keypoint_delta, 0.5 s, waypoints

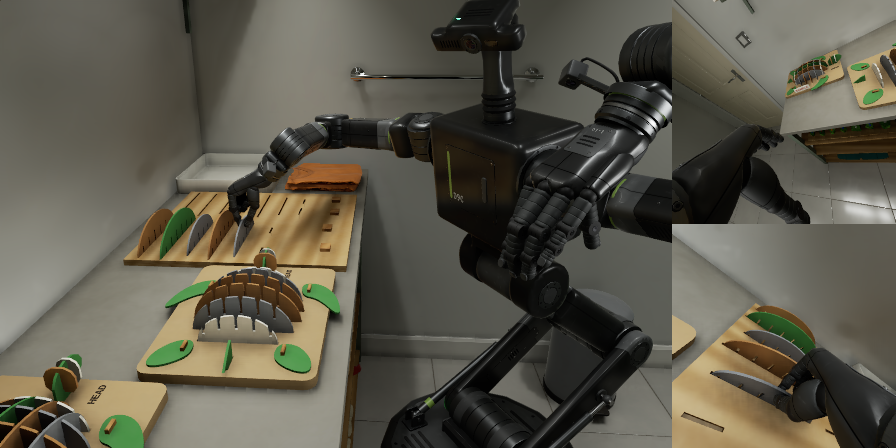R -230 502 1250, -9 100 1, -98 -9 17, 0, tips 15 38 124, 16 54 126, 6 43 73, -9 40 65, -21 39 58. L 232 253 542, 0 100 0, 90 0 43, 96, tips 15 12 123, 21 -106 124, 4 -106 125, -13 -107 122, -28 -104 102. Base. Camera 1362, 0 38 93, 100 1 0

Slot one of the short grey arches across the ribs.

R500457490t501506499i501495498m500500497r499501496l500501497 L500500500 B500500500
